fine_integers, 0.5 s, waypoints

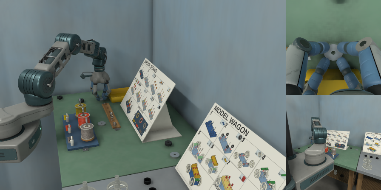R 394 570 823, 0 0 -100, 49 87 0, 27, tips 0 -23 158, 24 0 157, 0 23 157, -23 0 157. Base. Camera 579 -1131 1544, 3 92 -39, 100 -4 0
39447,57007,82282,8022,30354,-61,2702,0,-2323,15790,2351,0,15734,0,2280,15718,-2336,0,15740,0,0,0

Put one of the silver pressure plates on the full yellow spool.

39452,57014,82280,8023,30352,-49,288,0,-1706,15737,1494,0,15744,0,1483,15728,-1468,0,15750,0,0,0
